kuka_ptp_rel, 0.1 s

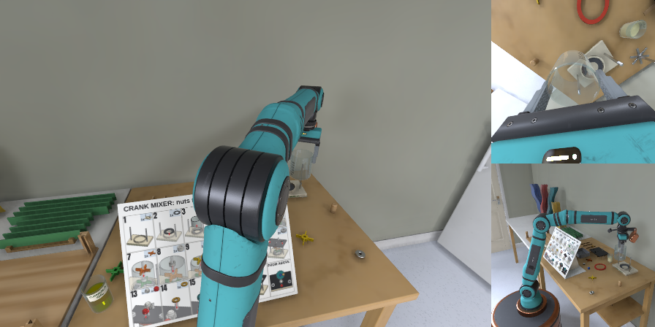R joints 19 12 80 0 88 -2, 743 -238 1012, -1 0 -100, 30 95 0, 84. Base. Camera -37 -81 1393, 88 7 -47, 7 -100 -1

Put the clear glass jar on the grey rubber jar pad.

PTP_REL {A1 -0.85, A2 1.28, A3 -1.59, A4 -0.02, A5 0.77, A6 2.23}
GRIP(73.6)
